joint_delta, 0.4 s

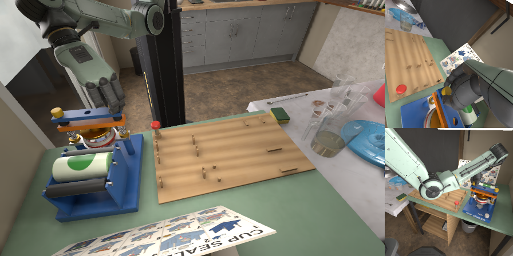R joints 69 23 90 37 -102 -67, 387 -448 1032, 0 0 -100, 98 18 0, 18, tips 18 37 148, 30 76 150, 8 73 149, -13 48 78. Torso joints 807. Camera 851 -519 1328, -57 44 -69, 62 79 -1

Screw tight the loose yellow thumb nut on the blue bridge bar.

R464402647350643839484t503509498i499496498m500498499r500500496
